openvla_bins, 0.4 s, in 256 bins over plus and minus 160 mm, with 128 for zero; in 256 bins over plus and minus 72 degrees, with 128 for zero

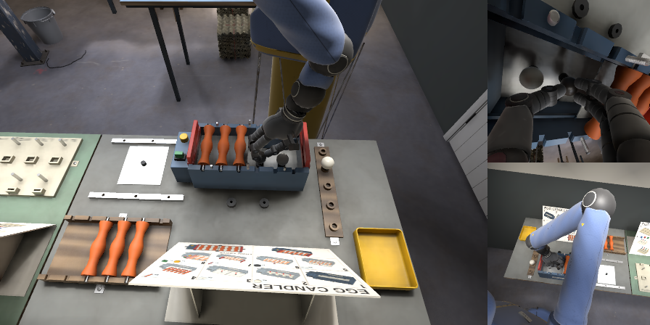R 64 -31 826, -33 51 79, -92 1 -39, 14, tips 0 -17 174, 15 19 177, -15 20 178. Base. Camera 1570, -2 -56 -83

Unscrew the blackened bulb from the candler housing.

129 126 124 126 131 134 25 128 128 127 128 130 128 128 131 129 128 128 128
